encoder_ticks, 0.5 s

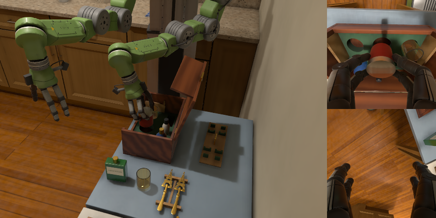R joints 18 45 49 13 129 136 60, 642 -381 1001, 0 0 -100, 64 77 0, 126, tips 18 -74 147, 18 74 147, -18 74 147, -18 -74 147. L joints -41 23 59 15 32 -137 78, 510 -72 893, 7 37 -93, -98 18 0, 43, tips 19 28 146, 18 -30 146, -18 -30 146, -18 28 146. Torso joints 683. Base. Camera 1360 42 1570, -79 -4 -61, -8 100 3
2253,2564,2604,2196,3512,3601,2735,126,18,-74,147,18,74,147,-18,74,147,-18,-74,147,1577,2313,2715,2219,2412,490,2939,43,19,28,146,18,-30,146,-18,-30,146,-18,28,146,683,0,0,2048

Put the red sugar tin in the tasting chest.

2253,2563,2605,2196,3512,3601,2735,126,18,-74,147,18,74,147,-18,74,147,-18,-74,147,1577,2309,2699,2227,2400,511,2929,28,18,12,141,18,-6,139,-18,-7,139,-18,8,140,683,0,0,2048
